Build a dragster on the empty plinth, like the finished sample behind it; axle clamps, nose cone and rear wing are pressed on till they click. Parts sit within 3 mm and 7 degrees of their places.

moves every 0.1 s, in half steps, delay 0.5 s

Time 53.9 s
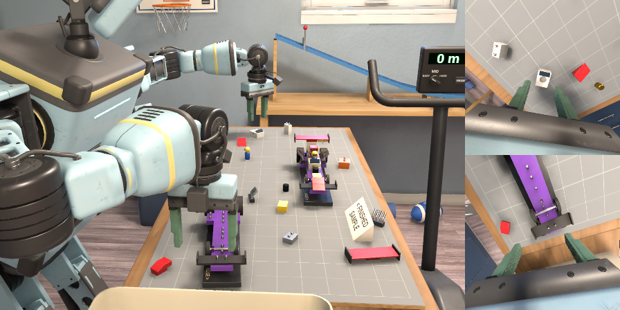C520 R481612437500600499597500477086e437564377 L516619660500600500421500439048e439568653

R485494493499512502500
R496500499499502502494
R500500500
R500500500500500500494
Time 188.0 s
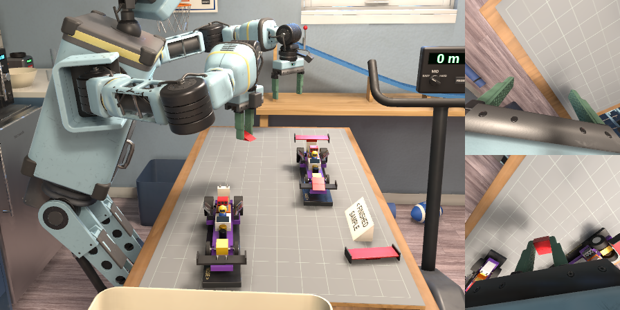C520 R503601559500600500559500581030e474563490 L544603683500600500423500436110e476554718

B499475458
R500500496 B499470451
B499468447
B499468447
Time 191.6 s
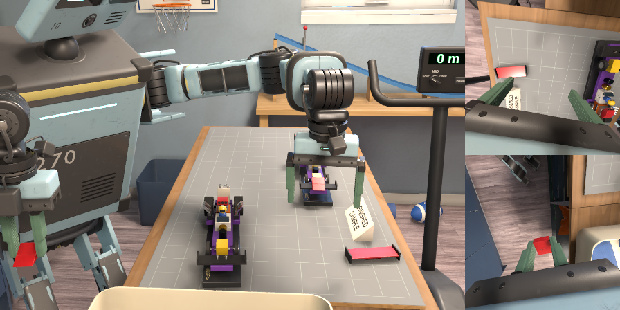C520 R416602413500600501600500504030e344563394 L539603457500600500402500521110e525554534

hold
hold
L518514502500494500500
L539530503500486500500
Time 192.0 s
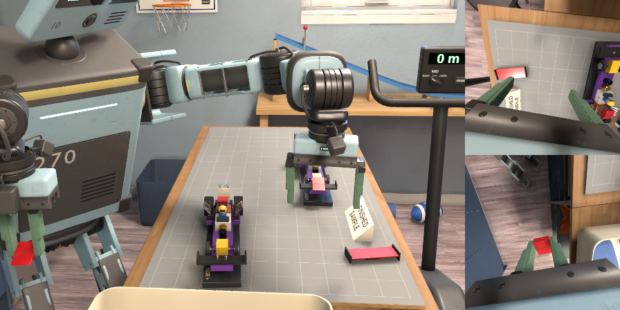C520 R416601414500600500600500504030e344563394 L539603458500600500402500521110e525554533

L563550506500478500500
L580560506500472500500
L587568508500470500500
L585566507500472500500
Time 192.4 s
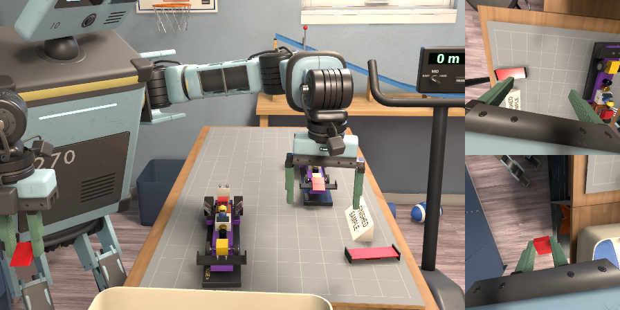C520 R416601414500600500600500504030e344563394 L539603457500600500402500521110e525554533

L563556506500480500500
L537540502499488498500
L517520500499494498500
hold
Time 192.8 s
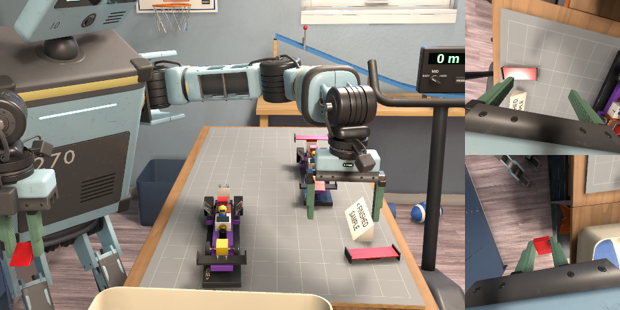C520 R416601414500600500600500504030e344563394 L551613459500600500400500506110e525559531

L500500500
hold
hold
L498508501
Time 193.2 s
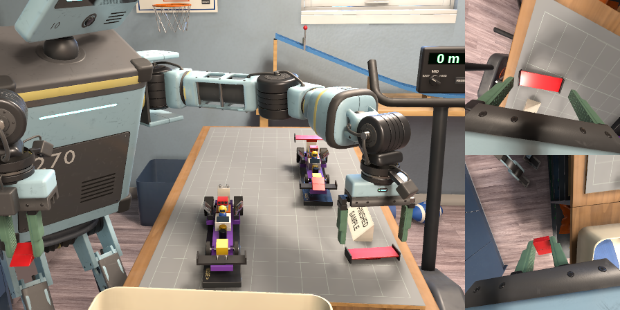C520 R416601414500600500600500504030e344563394 L565625460499600500400499490110e522566524

L496516501
L496524501
L498526501499500498500
L501524502
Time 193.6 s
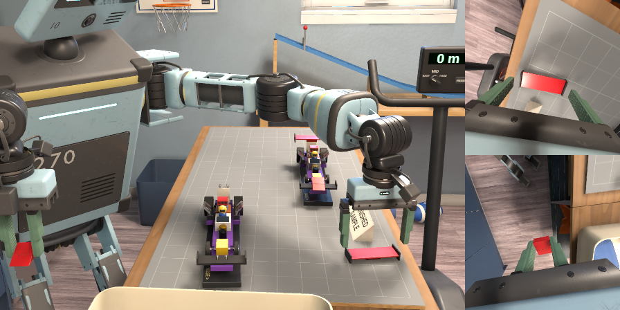C520 R416601414500600500600500504030e344563394 L565626460500600500401500490110e522567524

L501516502
L500510500
hold
hold
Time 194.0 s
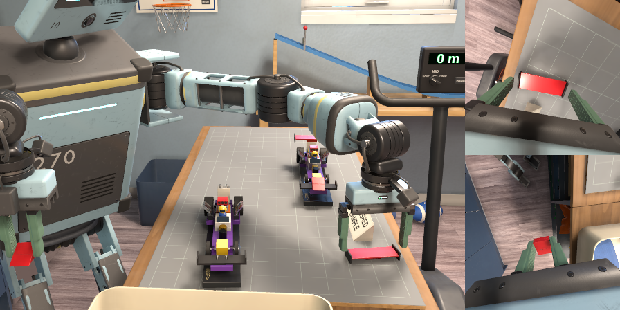C520 R416601414500600500600500504030e344563394 L565628460500600500401500490110e522568524

L500500500500500500460
L500500500500500500460
L500500500500500500460
L500500500500500500490
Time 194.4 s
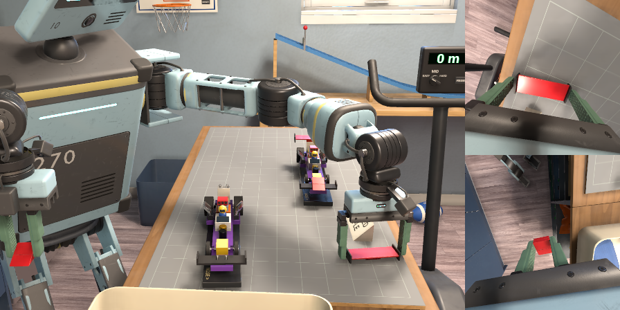C520 R416601414500600500600500504030e344563394 L565632461501600500401501490110e523570525

L500500500500500500490
L500500500500500500490
hold
hold
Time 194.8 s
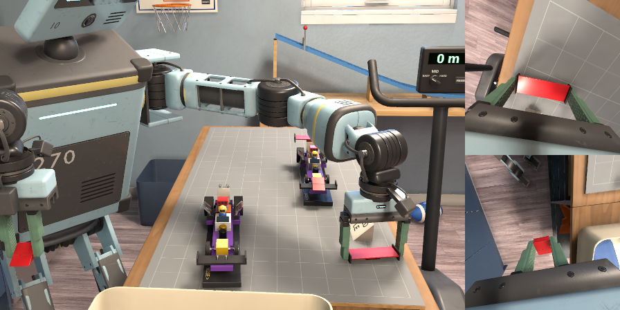C520 R416601414500600500600500504030e344563394 L565632460501600500401501490099e523570525

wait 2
R522504507 L498482501
R546508518 L491462505
R577512528 L472456518
R597516536 L452464532
R600518539 L434466542501502502500
R593516536499502498500e597500517 L423466548501504502500
R592516534499502498500e593496523 L415466553e514474578
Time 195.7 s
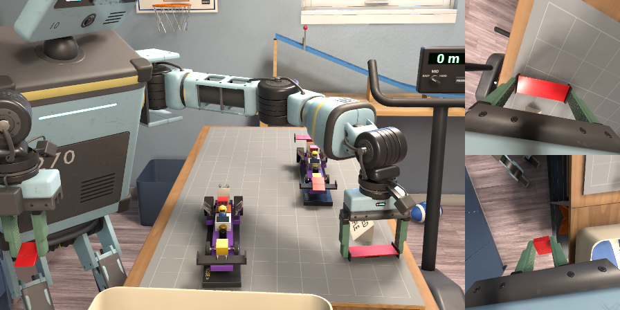C520 R419602415500600500600500504030e345563394 L564630460501600500401501490099e523569525

R602518537e600498533 L402468559501504502500
R612518542 L393470564501504502500
R614520543 L392474567501504502500
R614520543498502501500 L392472567501504502500
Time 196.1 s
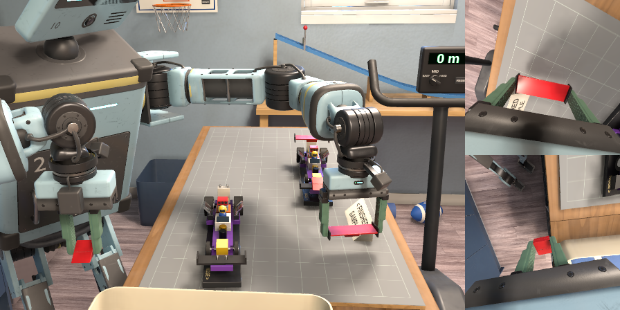C520 R439605422499600500600501504030e366564395 L554622467501600500400501491099e527564538

R614518541 L391470565501504502500
R606518537 L389472566
R591518532 L389478566503504501500e495484535
R567520523 L397484563503504501500
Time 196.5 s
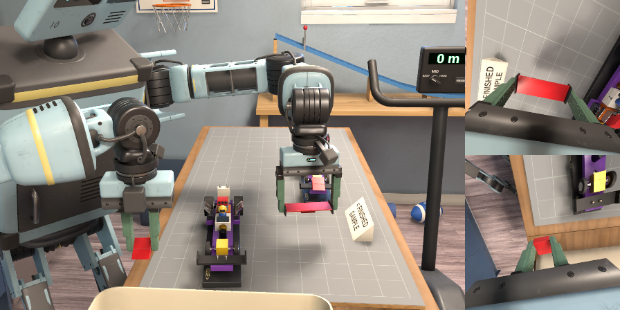C520 R461609430499600500600501503030e388564402 L532615480502600499400502493099e530559556

R540526512 L411488554501504502500
R518524504e512504515 L435498539
L461512522
L480518509
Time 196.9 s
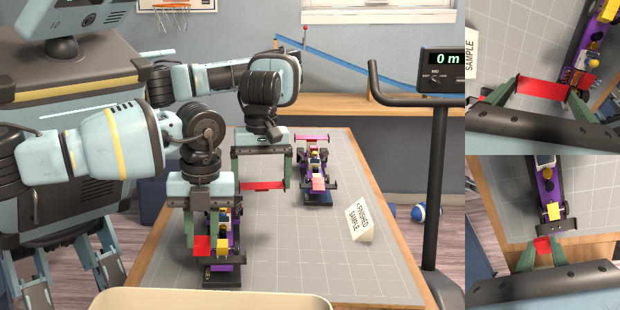C520 R485613439498600500600502502030e410566417 L509609494502600499400502496099e529558568

L492512503
hold
hold
R491502499
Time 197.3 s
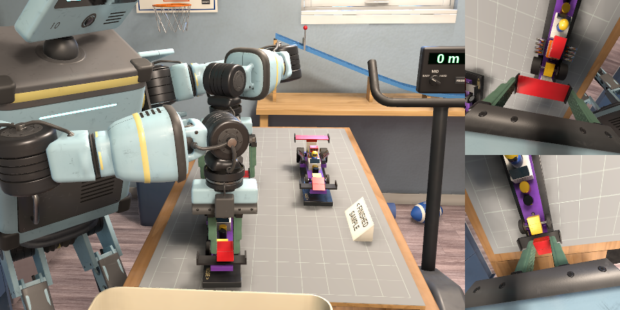C520 R493618441499600499600501502030e418567427 L493608504501600499400501498099e528556572

R487504498
R491504499 L502504499
L501508497
R501506502 L502510499
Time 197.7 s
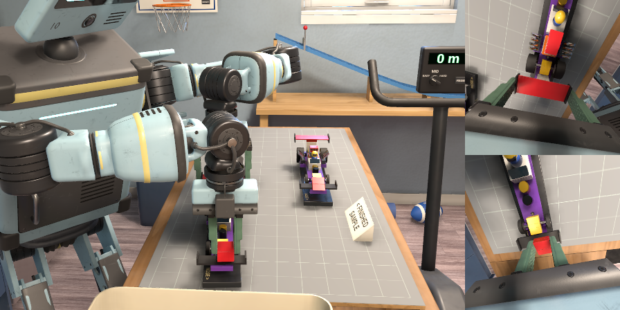C520 R493617441499600500600501502030e418567426 L491610505501600499400501498099e529557572

R500508500 L500508500
R500510500 L500508500
R500508500 L500510500
R500508500 L500508500
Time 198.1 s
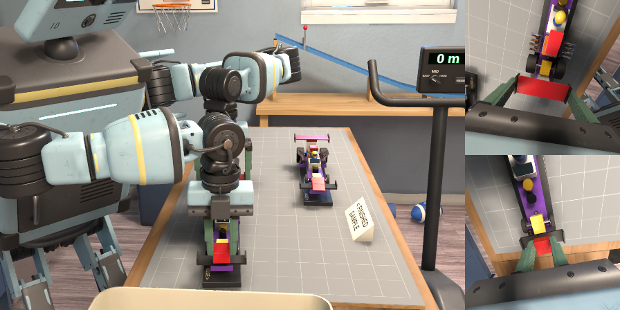C520 R491618441499600500600501502030e417567425 L491610505501600500400501498099e529557572

R500506500 L500506500
hold
hold
R500510500 L500508500
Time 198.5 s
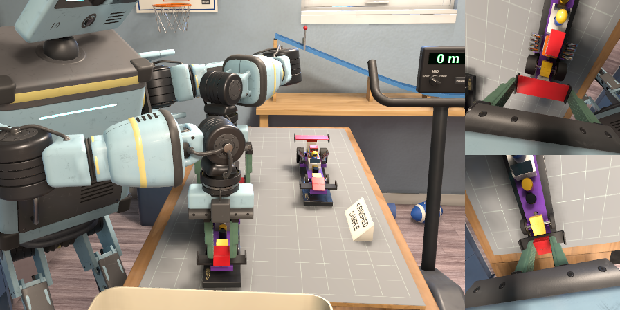C520 R491620441499600500600501502030e417568425 L491612505501600499400501498099e529558572

R500514500 L500514500
R500522500 L500520500
R500528500 L500526500
R500530500 L500530500
R500534500 L500532500
R500534500501500502500
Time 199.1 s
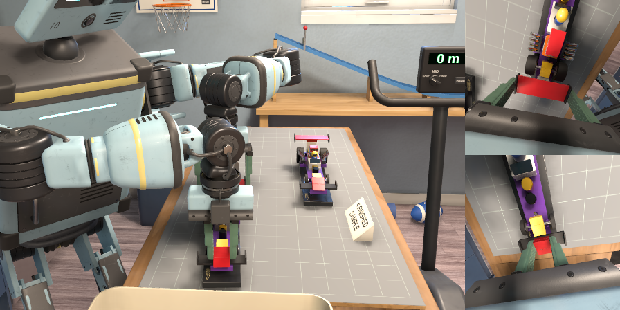C520 R491620441499600500600501502030e417569425 L491613505501600499400501498099e529558572

R500530500 L502530499
R500522500 L502520499
R500512500 L502510499
R500504500 L502504499
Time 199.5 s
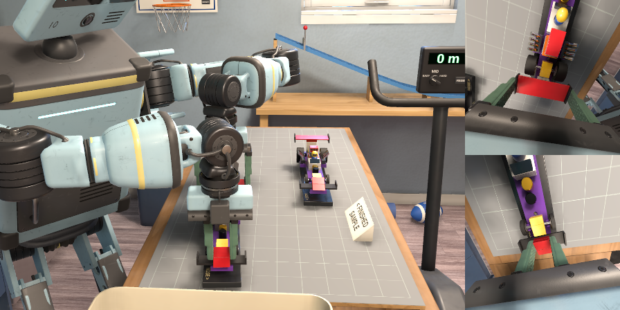C520 R491620441500600499600500502030e417569425 L491613505502600499400502498099e529559572

R500498500 L500498500
R500494500 L500496500
R500492500 L500494500
hold
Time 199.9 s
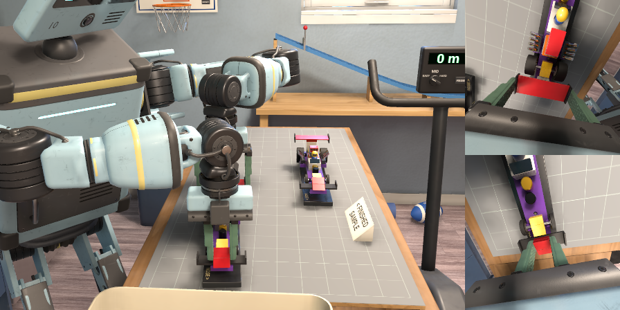C520 R491620441500600499600500502030e417569425 L491613505502600499400502498099e529559572

hold
hold
R500504500 L500504500e500496500
R500508500502500499510e499502498 L500508500500500500510e499494498
